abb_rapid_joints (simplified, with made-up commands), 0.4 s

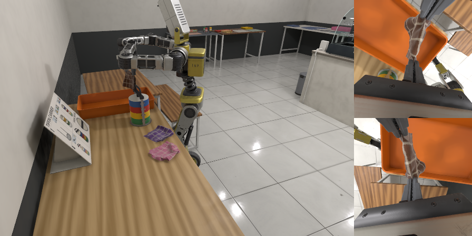R joints 99 17 -91 78 -77 92 101, 481 -36 251, -6 6 -100, 64 77 1, 2. L joints 94 24 -82 107 93 -94 43, 397 36 252, 6 -5 -100, -64 -77 0, 3. Torso joints 445. Base. Camera -200 1599 760, 15 -87 -48, -99 -17 0
T_ROB_R: MoveAbsJ [98.8,17.0,-91.5,77.9,-77.3,91.6,100.7], v10, fine, tool0;
T_ROB_R: g_MoveTo 1.8;
T_ROB_L: MoveAbsJ [93.6,24.5,-82.3,106.6,92.8,-94.3,42.8], v10, fine, tool0;
T_ROB_L: g_MoveTo 3.0;
Set_torso [444.6];
Set_base [0.0,0.0,0.0];

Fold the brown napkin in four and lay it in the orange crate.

T_ROB_R: MoveAbsJ [98.8,17.2,-91.4,78.0,-77.4,91.5,100.6], v200, fine, tool0;
T_ROB_R: g_MoveTo 3.2;
T_ROB_L: MoveAbsJ [93.6,24.3,-82.4,106.5,92.8,-94.3,43.0], v150, fine, tool0;
T_ROB_L: g_MoveTo 0.0;
Set_base [0.0,0.0,7.8];
